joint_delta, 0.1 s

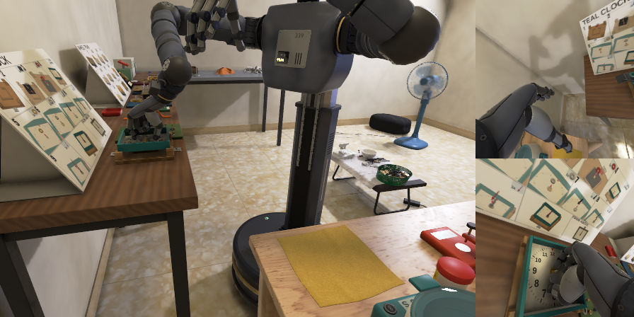R joints 98 19 -119 88 -111 86 -51, 593 -147 890, 0 0 -100, 55 -83 0, 4, tips 17 33 107, 18 58 108, 6 44 65, -10 42 58, -22 41 52. L joints 86 33 -54 98 58 -103 50, 591 156 1153, 0 0 -100, -100 0 0, 96, tips 15 12 123, 21 -106 124, 4 -106 125, -13 -107 122, -28 -104 102. Torso joints 680. Base. Camera 947 544 1166, -67 -63 -40, -69 72 2

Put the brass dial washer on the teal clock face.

R500500500500500500500501t500499500i500501500m500500500l500500500 B500500500
